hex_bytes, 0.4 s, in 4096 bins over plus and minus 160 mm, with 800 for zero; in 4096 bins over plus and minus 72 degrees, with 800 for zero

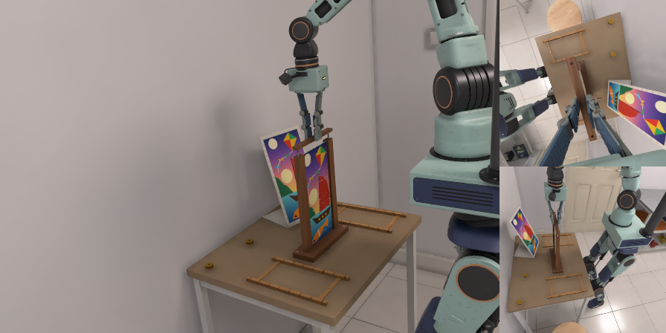R 135 353 1287, 0 100 0, -79 0 61, 17. Base. Camera 703, -4 32 95, 99 12 0

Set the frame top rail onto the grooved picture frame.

80280089C7FA80D800FFE800800800
